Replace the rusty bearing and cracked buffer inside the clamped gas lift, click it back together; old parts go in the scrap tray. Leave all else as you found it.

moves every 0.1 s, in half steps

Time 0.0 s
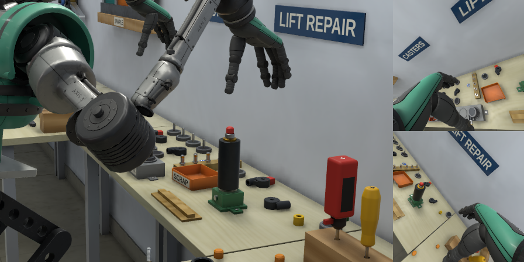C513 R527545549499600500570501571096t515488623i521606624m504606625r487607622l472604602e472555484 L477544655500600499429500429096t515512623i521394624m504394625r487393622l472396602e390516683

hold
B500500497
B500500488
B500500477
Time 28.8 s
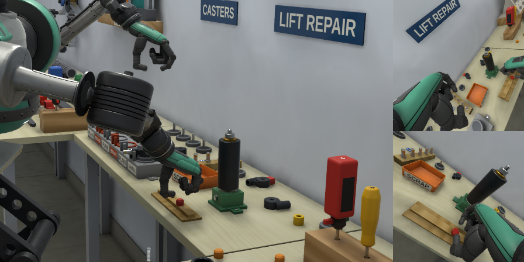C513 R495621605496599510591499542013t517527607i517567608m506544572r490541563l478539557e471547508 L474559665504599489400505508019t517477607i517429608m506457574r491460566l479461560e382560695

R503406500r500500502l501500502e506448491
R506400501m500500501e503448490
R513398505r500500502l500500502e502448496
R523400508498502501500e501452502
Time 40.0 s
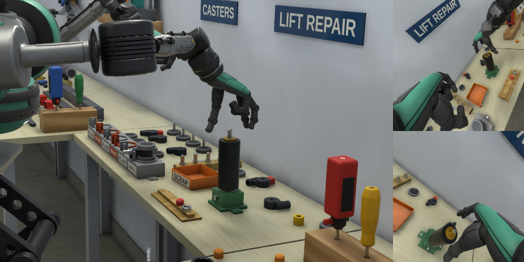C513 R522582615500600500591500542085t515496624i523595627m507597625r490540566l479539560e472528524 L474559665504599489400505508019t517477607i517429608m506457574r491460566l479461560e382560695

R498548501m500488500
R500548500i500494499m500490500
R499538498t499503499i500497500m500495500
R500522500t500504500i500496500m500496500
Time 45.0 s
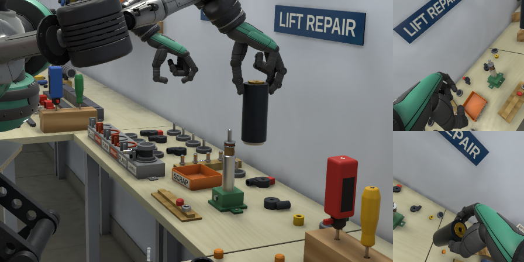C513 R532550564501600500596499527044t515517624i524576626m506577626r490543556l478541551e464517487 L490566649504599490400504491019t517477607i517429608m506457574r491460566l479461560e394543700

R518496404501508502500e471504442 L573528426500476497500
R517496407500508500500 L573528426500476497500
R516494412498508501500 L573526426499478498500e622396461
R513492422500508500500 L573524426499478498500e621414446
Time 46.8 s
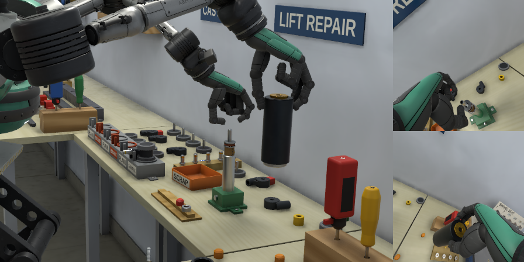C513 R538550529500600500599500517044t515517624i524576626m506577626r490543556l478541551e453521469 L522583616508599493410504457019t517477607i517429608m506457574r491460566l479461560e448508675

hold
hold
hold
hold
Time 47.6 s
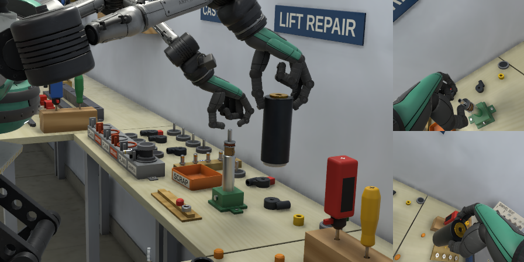C513 R538550529500600500599500517044t515517624i524576626m506577626r490543556l478541551e453521469 L522587616508599493410504457019t517477607i517429608m506457574r491460566l479461560e448509675

L496548501
L496542501
L498528501
L498512501
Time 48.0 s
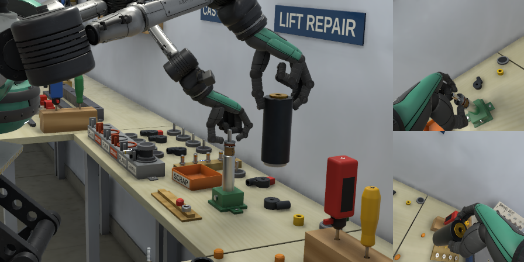C513 R538550529500600500599500517044t515517624i524576625m507577625r490543556l478541551e453521469 L522595616508599493410504457019t517477607i517429608m506457574r491460566l479461560e450512674

hold
hold
L499500498t501495500i501505500
L499502498
L498502501i500505500
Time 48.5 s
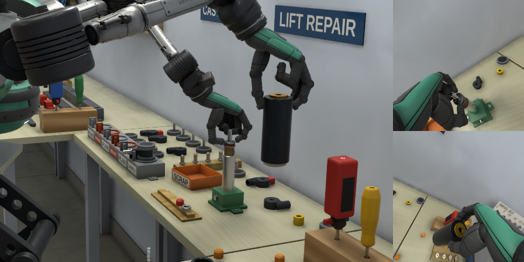C513 R538550529500600500599500517044t515517624i524576625m507577625r490543556l478541551e453521469 L521595616508599493410504457014t517474607i518432608m506457574r491460566l479461560e451512673

Li500505500
Lt499503500i500501500
Lt499500499i500502499m500500499r499500499l500500499
Lt500497498i501504498m500500497r500500497l501500497
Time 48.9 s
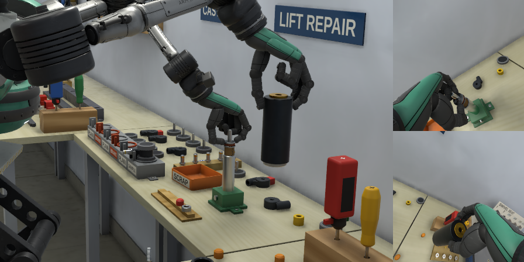C513 R538550529500600500599500517044t515517624i524576625m507577625r490543556l478541551e453521469 L521595616508599493410504457014t517475607i517434608m506457574r490460566l479461560e451512674

hold
Lt501495498i501506498m500500497r500500497
Lt500497500i501504499m500500497r500500497l500500498
Lt500498500m500500497l500500498
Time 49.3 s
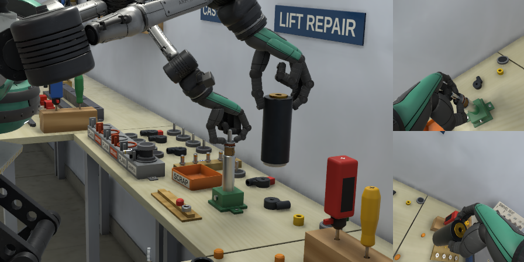C513 R538550529500600500599500517044t515517624i524576625m507577625r490543556l478541551e453521469 L521595616508599493410504457011t518472606i518435607m506457570r490460562l479461557e451512674

Lm500500497r500499498l500500498
L500490500l500499498
L500478500i500505498e493498507
L497470500m500499499r499499499
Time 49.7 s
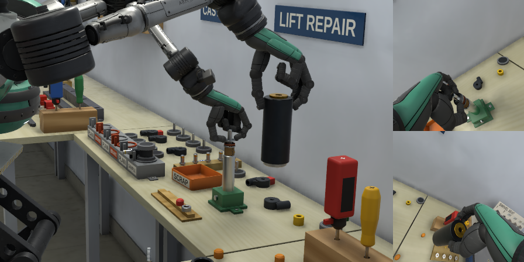C513 R538550529500600500599500517044t515517624i524576625m507577625r490543556l478541551e453521469 L522593616508599493410504457011t518472607i518435608m506457567r491459560l479460554e450512674

L497472500t499497499i500506498m500499499
Lt499496498m500499498r500499498l500499499
L498494501t499498499i501505498m500500497r500499498l500499498
Li501504498m500500498
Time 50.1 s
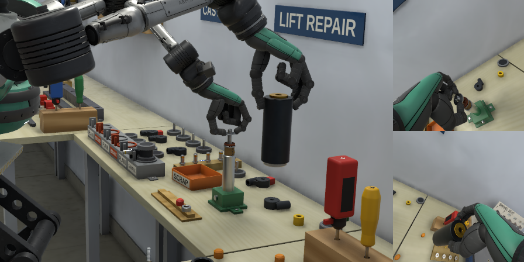C513 R538550529500600500599500517044t515517624i524576625m507577625r490543556l478541551e453521469 L522590616508599493410504457011t518472607i517435608m506455565r490458558l478459553e449511675

Lt500500499i501503498m500501500l501500500
L497496500m500500502r500500501
L497488500l500501501
Rt502525494i498488498 L497476500i500503499
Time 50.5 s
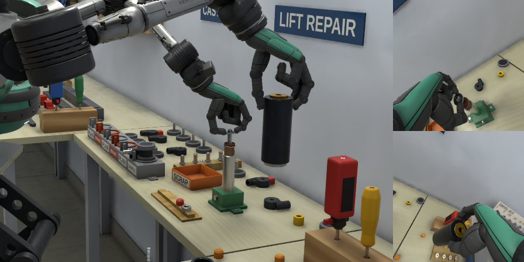C513 R538550529500600500599500517044t515517624i524576625m507577625r490543556l478541551e453521469 L522589616508599493410504457012t518472606i518435608m506456566r490458558l479459553e449511675

L497462500
L490454500r500500501l501500501
L463466499
L433490499500502500500t499499499
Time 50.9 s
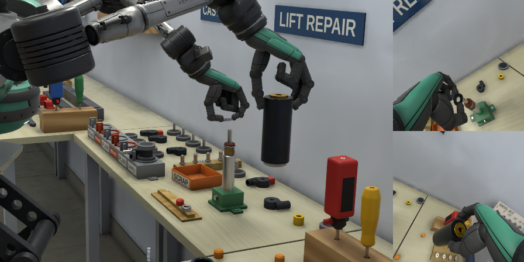C513 R538550529500600500599500517044t515517624i524576625m507577625r490543556l478541551e453521469 L518581616508599493410504457012t518473606i518436608m506456566r490458559l479460554e445507677

L417518497
L416540496500502500500t500498499i501504498r500500499
L424560497t500497499m500500499r500500498l500499499e494526516
L434572497500502500500i501505498m500500498l500499498e504536512
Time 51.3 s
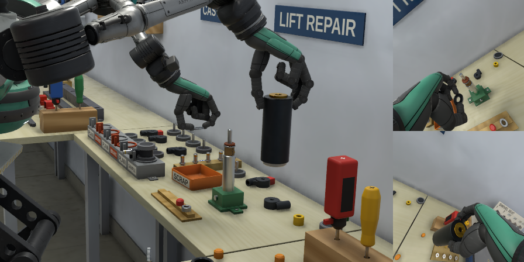C513 R538550529500600500599500517044t515517624i524576625m507577625r490543556l478541551e453521469 L501589615508599493409505459012t518472606i518436608m506456566r490458559l479459554e441510682

L446582496t499499499i500503499e519522492
L459588497m501500500l500501500e529512482
L472592498m500500501r500500501e537524476
L480594499500502500500m500500502l500501501
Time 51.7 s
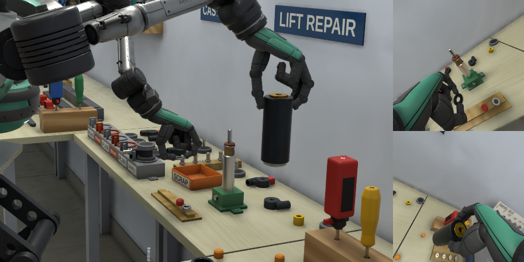C513 R538550529500600500599500517044t515517624i524576625m507577625r490543556l478541551e453521469 L492607615508599492409504459012t517472606i518435608m507456565r490458558l478460553e447515679

L488590501
L496578501i501504498
L497558500t500498499m500500499l501499500
L499536498t500497499i501505498m500500498r499499499l500499499e519514479
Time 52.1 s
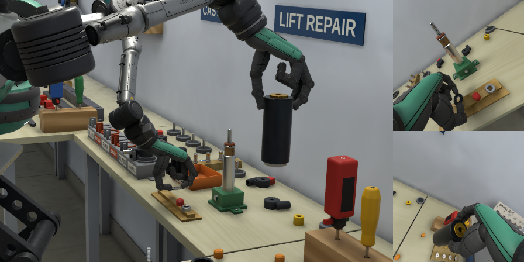C513 R538550529500600500599500517044t515517624i524576625m507577625r490543556l478541551e453522469 L490625615508599492408504460012t517472606i518436608m506456566r490458559l478460553e453525674

L500516500t500498499i501504498r499499498
Lt499499499i500503499r500500499
Lm500500501r500501500l501500501
L498498501r500501501
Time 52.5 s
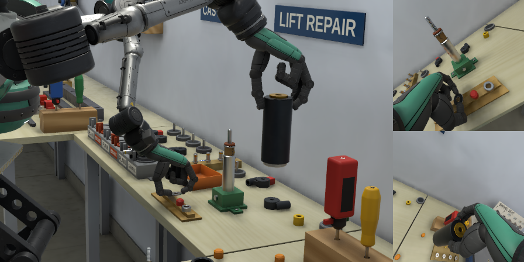C513 R538550529500600500599500517044t515517624i524576625m507577625r490543556l478541551e453521469 L490627615508599492408504460012t517472607i518435608m506456565r490458558l478459552e455525673

R498494501 Lt500499499m500500502r500500501
hold
L496506498e507498490
L490516497e515498480
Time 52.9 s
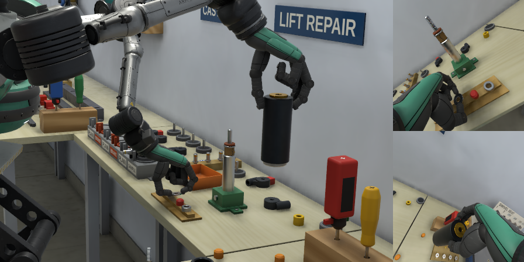C513 R538550529500600500599500517044t515517624i524576625m507577625r490543556l478541551e453521469 L490627615508599492408504460012t517472606i517435608m506456567r490458559l479459553e455524672

L492516496e515498480
Le507498490
L497500500
hold
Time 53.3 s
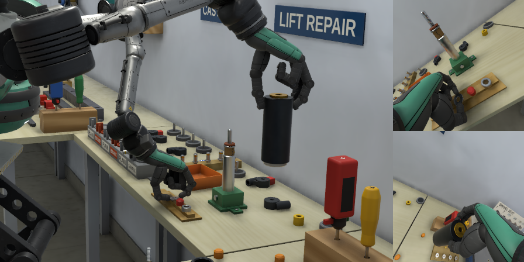C513 R538550529500600500599500517044t515517624i524576625m507577625r490543556l478541551e453521469 L489630614508599492408504460012t517472606i517435608m506456567r490458559l479459553e457524669

Lr500500501
Li500502499
L500500500t500501500i500499500r500500499
Lr500500499
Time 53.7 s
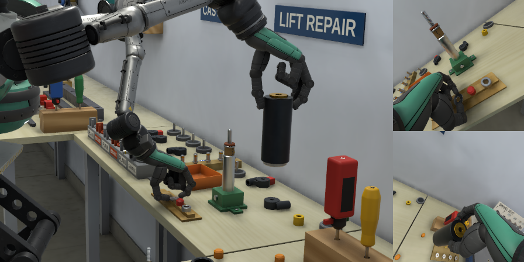C513 R538550529500600500599500517044t515517624i524576625m507577625r490543556l478541551e453521469 L489630614508599492409504460012t517473606i517435608m506456567r490458559l479459554e457524669

Lt500502500i500498500
Lt500503500i500496500m500500501r500500501
Lt499505500i499494500m500501503r500501502l500501502
Lm500501505r500501505l500502503
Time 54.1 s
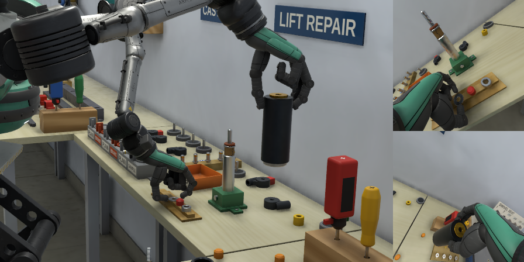C513 R538550529500600500599500517044t515517624i524576625m507577625r490543556l478541551e453521469 L489630614508599492408504460019t517477606i517430608m506456569r490459560l479460555e457524669

Lt500502500m500501505
L497488500m500500504r500501504l501501503
L497472500r500500502l500500502
L498450501m500500502r500500502l500500502
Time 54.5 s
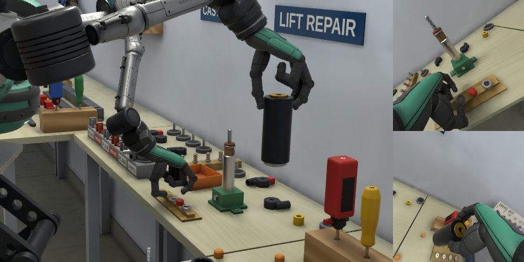C513 R538550529500600500599500517044t515517624i524576625m507577625r490543556l478541551e453521469 L489626614508599492409504460020t517478606i517428608m506457573r490459565l479461558e456523670

L500428500l500500502e476450515
L503412500
L508402501
L518402502
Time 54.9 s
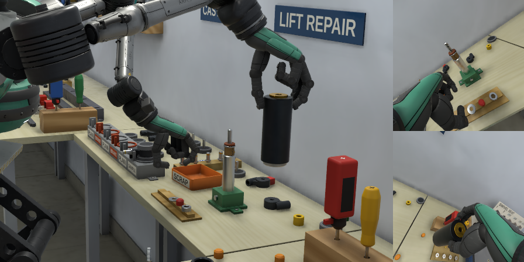C513 R538550529500600500599500517044t515517624i524576625m507577625r490543556l478541551e453521469 L490607614508599492409504460020t517478606i517428608m506457574r490459566l479461560e449511675

L530404501
L543412502501498502500
L557420504
L571430506500498500500
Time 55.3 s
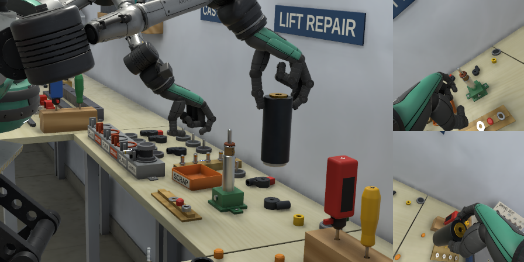C513 R538550529500600500599500517044t515517624i524576625m507577625r490543556l478541551e453521469 L501589615508599493409504459020t517478606i517428608m506457574r490459566l479461560e442502677

L581442507e504498492
L585466506500498500500e520516491
L586492508500496500500
L565524505
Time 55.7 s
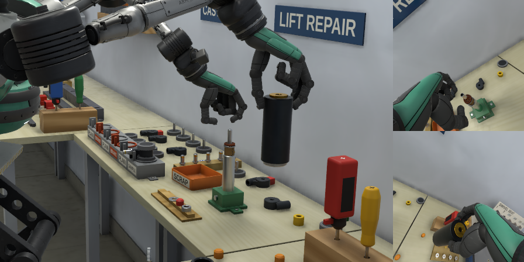C513 R538550529500600500599500517044t515517624i524576625m507577625r490543556l478541551e453521469 L520583616508599493410504457020t517478606i517428608m506457574r490459566l479461560e445503674

L528558502
L503566500
L496550501
L497528500
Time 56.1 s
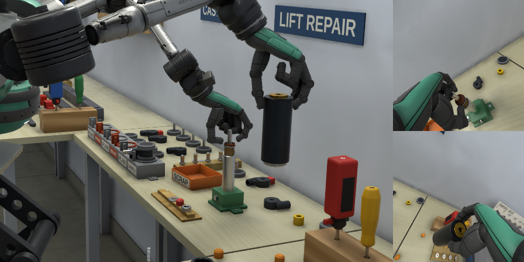C513 R538550529500600500599500517044t515517624i524576625m507577625r490543556l478541551e453521469 L521595616508599493410504457020t517478606i517428608m506457574r490459566l479461560e451508671

hold
hold
Li500501500
Lt501495500i501505500
L498500501
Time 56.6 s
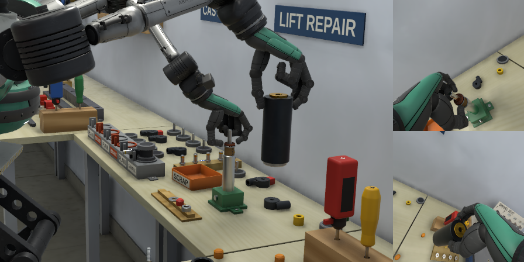C513 R538550529500600500599500517044t515517624i524576625m507577625r490543556l478541551e453521469 L521596616508599493410504457019t517477606i517430608m506457574r490459566l479461560e451508671

Lt500496500i500505500
Lt500498500i501505500
Li501505500
Lt499502500i500501500
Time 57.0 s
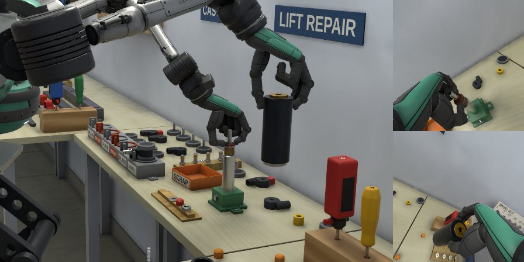C513 R538550529500600500599500517044t515517624i524576625m507577625r490543556l478541551e453521469 L521596616508599493410504457012t517473607i518435608m506457574r490459566l479461560e451508671

Lt500500499i500502498m500500499l500500499
Lt500497498i500504497m500500497r500500497l501500497
Lt500495498i501506497
Lm500500497r500500497
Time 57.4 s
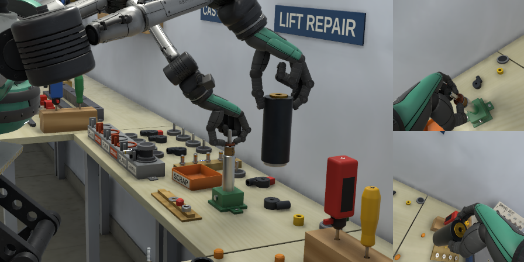C513 R538550529500600500599500517044t515517624i524576625m507577625r490543556l478541551e453521469 L521596616508599493410504457011t517472606i518436607m506457572r490459563l479461557e451508671

Lt500495499i501507498m500500497r500500497l501500497
Lm500500497
L498490501m500500497r500500497
L498476501m500500497r500500497l500500498
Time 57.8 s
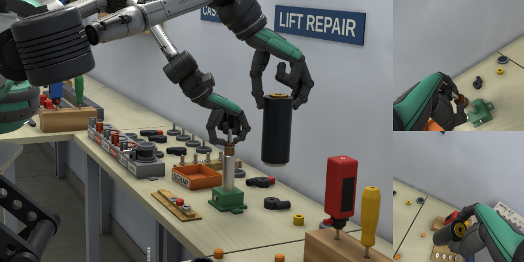C513 R538550529500600500599500517044t515517624i524576625m507577625r490543556l478541551e453521469 L521595616508599493410504457010t517472607i518436608m507457568r491460560l480461554e451508671

L497466500
L497464500m500500497r499499497l500499498
L499474498
L499488498
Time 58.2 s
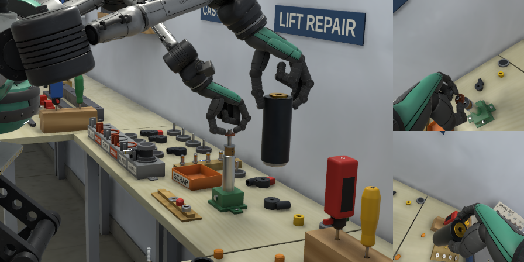C513 R538550529500600500599500517044t515517624i524576625m507577625r490543556l478541551e453521469 L521589616508599493410504457010t517471607i518436608m507457565r490459557l479460552e449505672

Lm500499498r500499499l500499499
hold
hold
L497506500m500499499r500499499l500499499
L497518500
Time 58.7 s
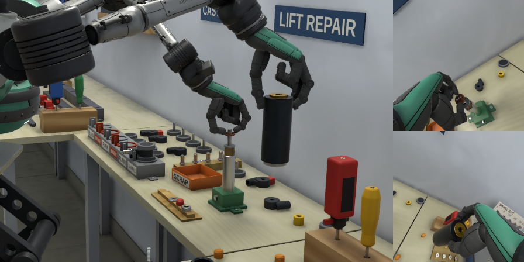C513 R538550529500600500599500517044t515517624i524576625m507577625r490543556l478541551e453521469 L521589616508599493410504457010t517471607i518436608m507455563r490458556l478459551e449505672

L497526500
L497526500
L497520500
hold
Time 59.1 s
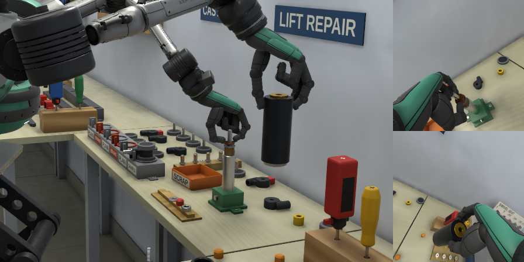C513 R538550529500600500599500517044t515517624i524576625m507577625r490543556l478541551e453521469 L521595616508599493410504457011t517471607i518436608m506455563r490457556l478458550e451507671

hold
hold
hold
Lt500498499i500503499
L498500501t500501500i500499500
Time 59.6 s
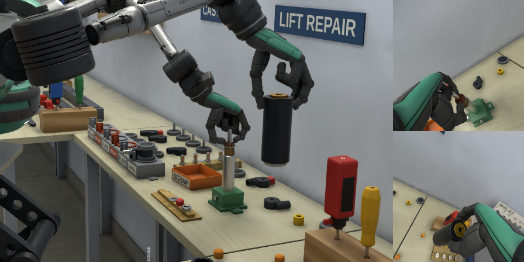C513 R538550529500600500599500517044t515517624i524576625m507577625r490543556l478541551e453521469 L521595616508599493410504457011t517471607i518436608m506455563r490457556l478458550e451507671

hold
Lt500502500i500498500
Lt500503500i500497500
Lt499505500i499494500m500501505r500500503l500501503
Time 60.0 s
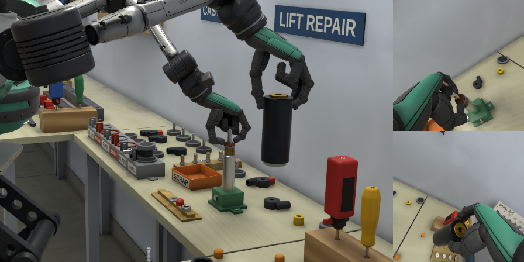C513 R538550529500600500599500517044t515517624i524576625m507577625r490543556l478541551e453521469 L521595616508599493410504457014t517473607i517434608m506455563r490457556l478458550e451508671

L499502498t500503500m500502507r500501504
L499506498m500501508r500502507l501502506
L500506500m500500506r500501504l500501503
L500502500m500500505r500500504
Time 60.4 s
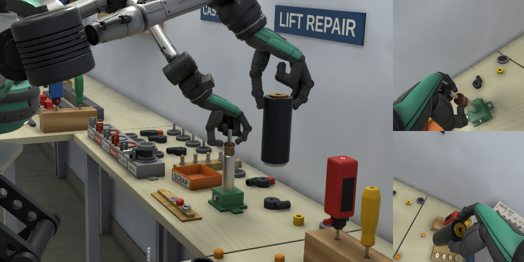C513 R538550529500600500599500517044t515517624i524576625m507577625r490543556l478541551e453521469 L521596616508599493410504457018t517476607i517429608m507456571r490459562l478460556e451508671

Lr500500502l500500502
Li500501499r500500502
Lt500497500i500504500r500501503l501501504
Lt501495500i501506500
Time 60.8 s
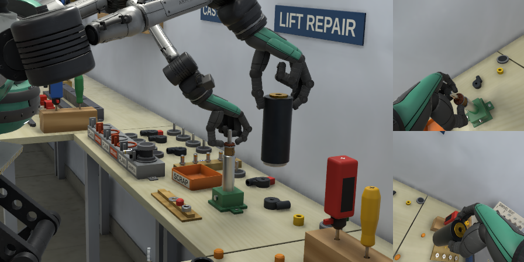C513 R538550529500600500599500517044t515517624i524576625m507577625r490543556l478541551e453521469 L521596616508599493410504457016t517475607i517431608m506457574r490460566l479461559e451508670

L499496498
Lt500497500i501506500
Lt500501499i500501499
Li500503498m500500499r500500499l500499499
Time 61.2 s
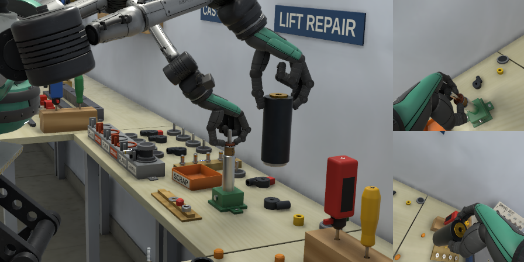C513 R538550529500600500599500517044t515517624i524576625m507577625r490543556l478541551e453521469 L521596616508599493410504457012t517473607i518435608m507457574r490460566l479461560e451508670

Lt500498498i501505497m500500497r500500497l501500497
Lt500497499
Lt500496499i501505498m500500497r500500497l501500497
Li501505498m500500497r500500497l501500497
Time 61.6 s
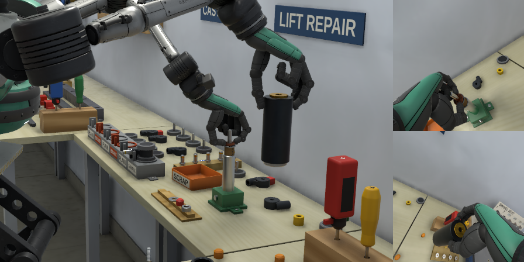C513 R538550529500600500599500517044t515517624i524576625m507577625r490543556l478541551e453521469 L521596616508599493410504457011t517472606i518436608m507457571r490460563l479461557e451508670

L497496500t500498499m500500497r500500497
L497484500t500500499i501504498m500500497r500500497l500500498
Rt503525494i499489498m499487496 L497470500m500500497r500500497l500500498
L497464500i500504498m500500497
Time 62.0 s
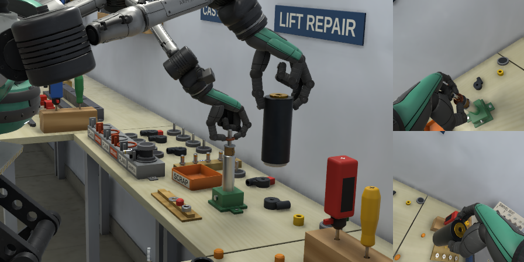C513 R538550529500600500599500517044t516517624i524576625m506577625r490543556l478541551e453521469 L521592616508599493410504457011t518472606i518436608m507456567r491460559l479461554e450507671

L497466500m500500497r500499498l500499498
L497480500t500501500i500502499m500499498l500499499
L497492500i501503499r499498499l500499500
Lt500499500l500499500
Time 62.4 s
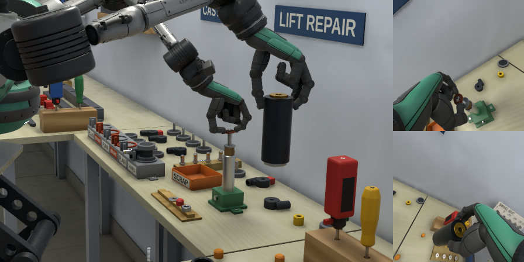C513 R538550529500600500599500517044t517517624i524576625m506576625r490543556l478541551e453521469 L522589616508599493410504457012t518473605i518436608m507456564r490459558l479460553e449505671

Li501504498
Rt500524494 L497496500t500497499i501505498m500500499r500499499l500499499
L497488500t500497499r500499498
L497480500i501506497l500499499
